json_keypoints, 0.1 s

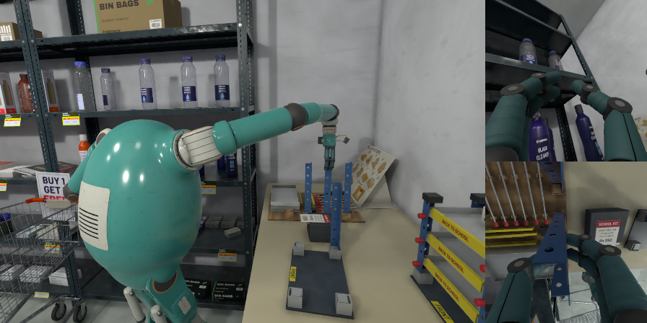R 595 -426 255, -3 -1 -100, -88 -48 3, 0, tips 0 -8 144, 12 5 146, -12 5 146. L 287 250 322, 50 -26 83, -5 -96 -27, 15, tips 0 17 145, 12 -15 146, -12 -15 146. Base. Camera -545 -814 539, 78 59 -21, 59 -80 -3
{"right": {"points": [599.1, -425.0, 374.7, 603.9, -421.6, 254.4, 586.4, -431.3, 255.1], "thumb": [0.0, -7.7, 144.0], "index": [11.5, 5.4, 146.0], "middle": [-11.5, 5.3, 145.8]}, "left": {"points": [227.4, 280.7, 222.3, 286.2, 232.6, 316.8, 288.0, 266.4, 326.4], "thumb": [0.0, 16.8, 145.2], "index": [11.5, -15.5, 146.3], "middle": [-11.5, -15.5, 146.3]}, "base": [0.0, 0.0, 0.000]}

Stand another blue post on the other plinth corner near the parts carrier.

{"right": {"points": [598.7, -424.5, 394.0, 603.4, -421.1, 273.7, 585.9, -430.8, 274.4], "thumb": [0.0, 14.9, 129.3], "index": [11.5, -13.9, 135.6], "middle": [-11.5, -13.0, 135.4]}, "left": {"points": [227.3, 280.8, 222.2, 286.2, 232.6, 316.7, 287.9, 266.7, 326.3], "thumb": [0.0, 16.7, 145.2], "index": [11.5, -15.8, 146.4], "middle": [-11.5, -15.8, 146.4]}, "base": [0.0, 0.1, 0.000]}
